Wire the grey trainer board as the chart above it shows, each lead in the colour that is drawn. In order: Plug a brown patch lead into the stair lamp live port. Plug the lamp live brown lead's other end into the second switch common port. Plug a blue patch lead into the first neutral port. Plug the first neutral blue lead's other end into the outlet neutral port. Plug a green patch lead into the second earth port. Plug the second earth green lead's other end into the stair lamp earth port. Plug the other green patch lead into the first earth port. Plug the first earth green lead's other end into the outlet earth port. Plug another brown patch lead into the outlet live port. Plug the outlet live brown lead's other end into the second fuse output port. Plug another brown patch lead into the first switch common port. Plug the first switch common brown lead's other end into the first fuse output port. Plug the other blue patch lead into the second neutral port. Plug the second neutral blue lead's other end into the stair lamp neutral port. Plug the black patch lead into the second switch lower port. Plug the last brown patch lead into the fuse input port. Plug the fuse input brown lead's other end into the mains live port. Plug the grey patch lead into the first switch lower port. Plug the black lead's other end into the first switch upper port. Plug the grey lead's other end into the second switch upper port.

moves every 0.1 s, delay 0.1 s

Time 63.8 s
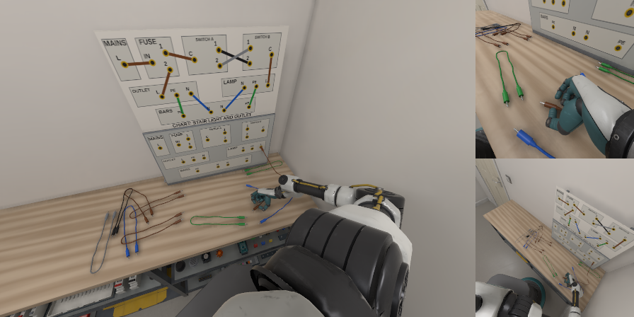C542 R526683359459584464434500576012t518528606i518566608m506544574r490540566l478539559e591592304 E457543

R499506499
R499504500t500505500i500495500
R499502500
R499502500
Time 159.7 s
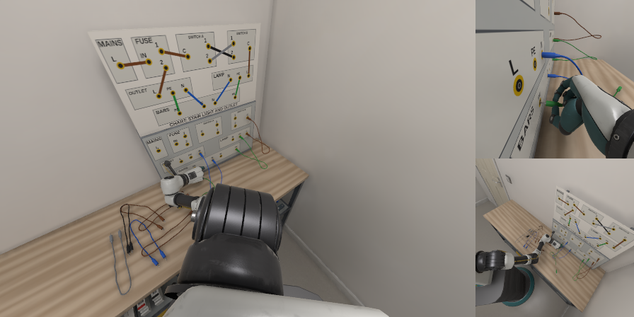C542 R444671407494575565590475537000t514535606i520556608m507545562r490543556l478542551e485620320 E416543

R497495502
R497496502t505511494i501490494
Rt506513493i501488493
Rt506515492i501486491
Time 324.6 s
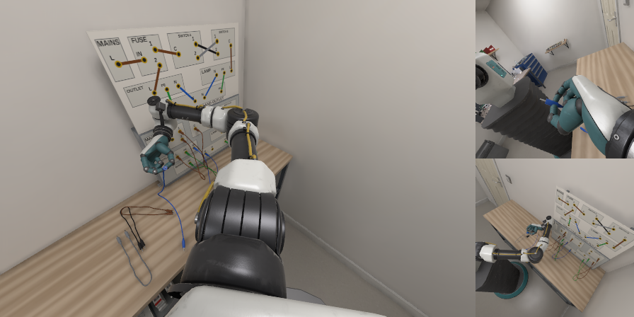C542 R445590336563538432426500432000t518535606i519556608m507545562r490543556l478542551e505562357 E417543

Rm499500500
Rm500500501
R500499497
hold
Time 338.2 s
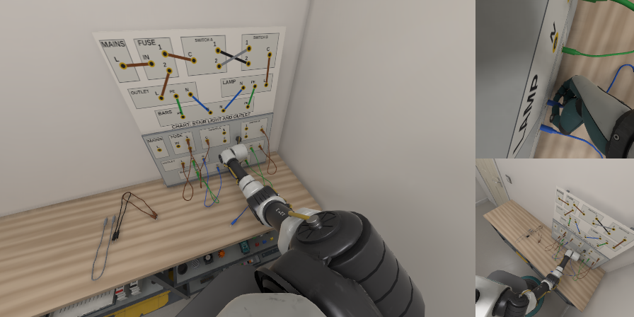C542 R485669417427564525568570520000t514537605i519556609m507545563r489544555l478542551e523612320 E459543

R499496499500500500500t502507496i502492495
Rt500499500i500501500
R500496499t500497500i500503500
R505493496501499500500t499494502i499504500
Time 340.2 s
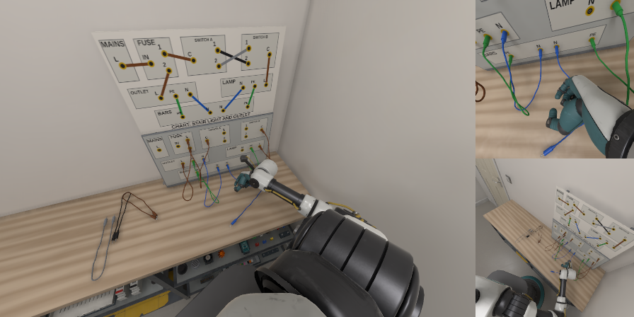C542 R497660370437570466495540592012t517528606i517566608m506543574r490540566l479539560e578611299 E459543

R497518465514472502500
R497518464514473502500
R498517464515473502500
R498515464515473501500
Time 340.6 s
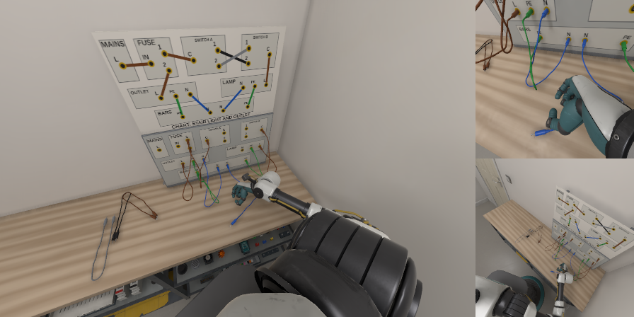C542 R497667356449576459461523589012t517528606i517566608m506543574r490540566l479539560e582611294 E459543

R499514465515474501500
R499514469514476502500
R499516475512480502500
R499518485508486502500
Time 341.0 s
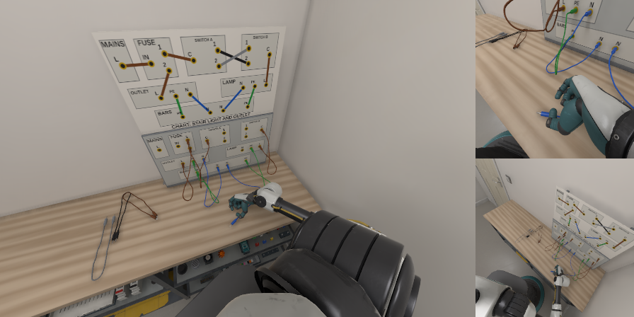C542 R497674344461583459434506575012t517528606i517566608m506543574r490540566l479539560e584611288 E459543

R499519492505492502500
R499513497
hold
R499500500
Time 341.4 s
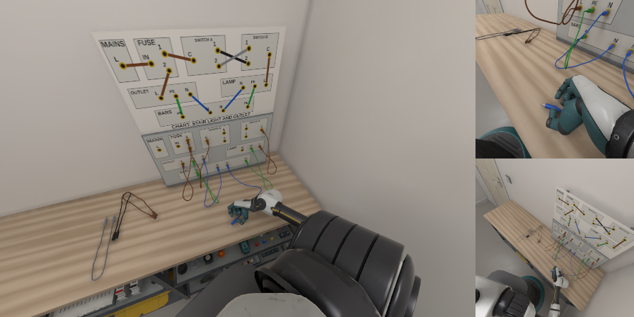C542 R497680341463584461427499568012t517528606i517566608m506543574r490540566l479539560e582614285 E459543

hold
R499499500
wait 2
R499499501
hold
R499498501
hold
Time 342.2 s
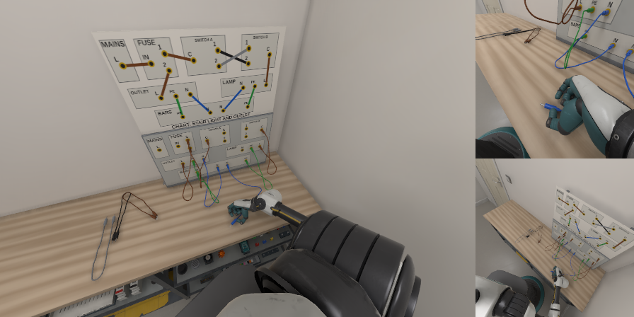C542 R497680341463584461427500568012t517528606i517566608m506543574r490540566l479539560e581615285 E459543

hold
hold
R499507499
R498514499
R498516499
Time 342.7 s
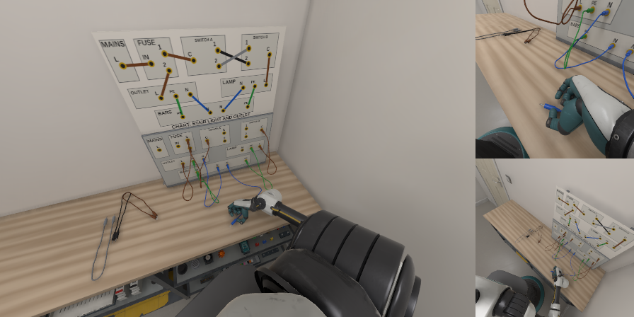C542 R497681341463584461427500568012t517528606i517566608m506543574r490540566l479539560e581615285 E459543

R498511499
R499507499
R499504500t501505500i501495500
R499503500
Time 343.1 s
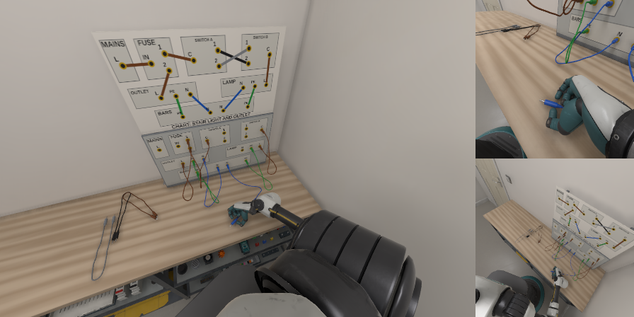C542 R497686341463584461427500568012t517528606i517566608m506543574r490540566l479539560e578618283 E459543

R499503500
R500503499i500495500
R500503499499500499500
Rt499502501i500496501
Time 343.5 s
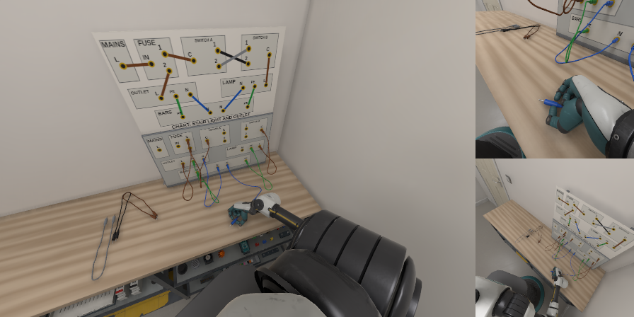C542 R497686342463584461427499568005t519532606i518561607m506543574r490540566l479539560e577618284 E459543

Rt499503501i500496501
hold
R500503499t499498500
R500500499t499506497i501494497m500500499r500500499l500500499
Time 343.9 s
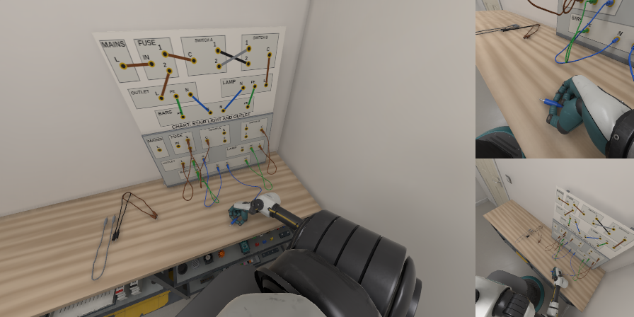C542 R497686342463584461427500568002t519534607i518557608m506543574r490540566l479539560e577618284 E459543

R500495499t501514492i503487492m500500497r500500497l500500497
R500488498t502519489i504483489l501500497
R499482499t502517490i504485490m500500497r500500497
R499486499t501512494i502488493m500500497r500500497l501501497
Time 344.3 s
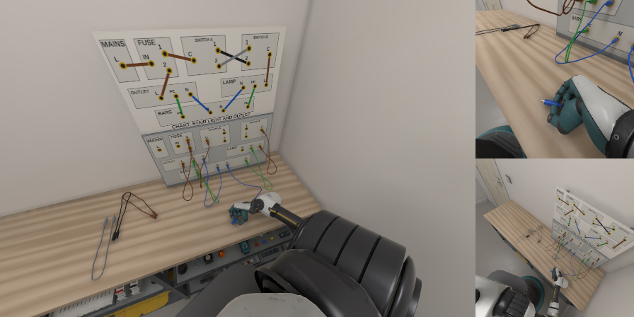C542 R497685341464584460427500568000t518535606i519556607m506543572r490540563l479539557e579617284 E459543

R498492500t501508496i502492496m500500497
Rm500500497r500500497
Rm500500497r500501497l500500498
Rm500500497l500500498
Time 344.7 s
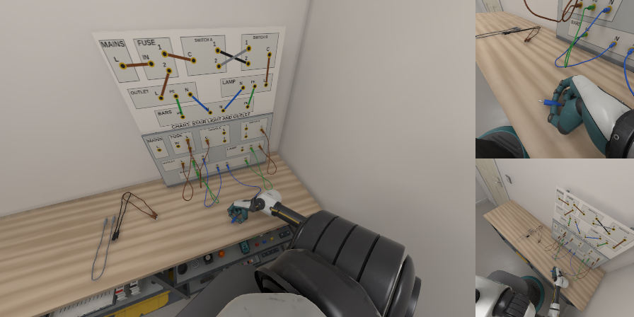C542 R497681341464584460427500568000t518535606i521556608m506543568r490540560l479540555e580616285 E459543

hold
R499495500500501499500m500500497r500501498l500501498
R499488501500503497500
R501481506500507494500
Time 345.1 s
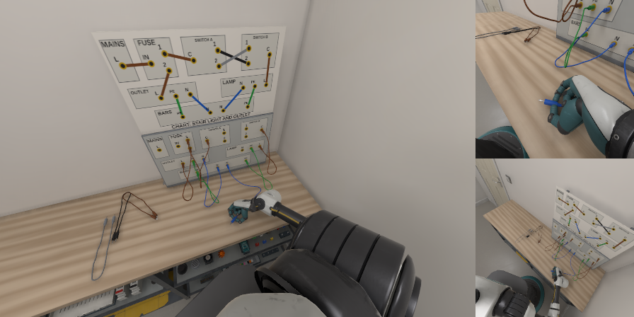C542 R497681341464584460427501568000t518536606i520556608m506543565r490541558l479540552e581616285 E459543

R503477513499512491500m500501499r500501499l500501499
R504474521498517490500
R504472526499521491500
R504470528500524492500m500501500r499501499
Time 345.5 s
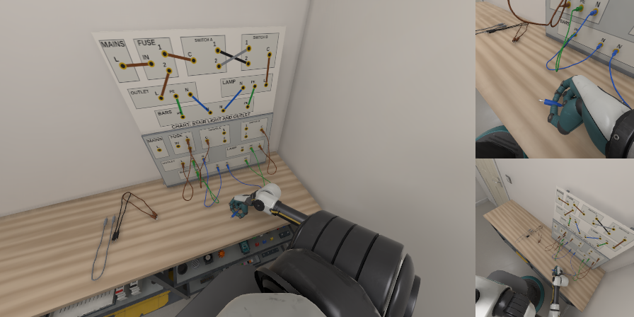C542 R498674346467587464437508578000t518536606i520556608m506544563r490542556l478541551e583613286 E459543

R505468529502527492500t502510495i501490494
R505467528503528493500t502512494i501488493
R506467526504528494500t502514492i501486491
R507469524504528495500t502515491i501485490
